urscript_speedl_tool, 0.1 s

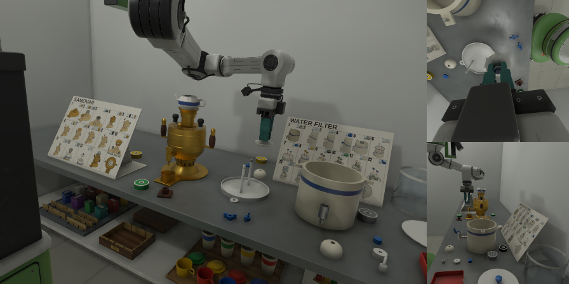R 183 207 819, 0 100 0, -46 0 -89, 15. Base. Camera 469, 2 28 96, 100 -9 0

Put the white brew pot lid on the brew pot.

speedl(in_tool([-0.179, -0.119, -0.097, 0.00, 0.00, 0.00]), a=5)
rq_move(254)
set_base([0.000, 0.000, 0.00])
